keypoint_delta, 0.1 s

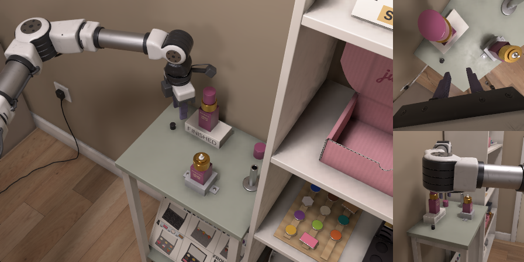R -44 929 837, 0 100 0, 39 0 -92, 37. Camera 1095, 0 77 63, 100 0 0

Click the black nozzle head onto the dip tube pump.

R484530541496500499500500501
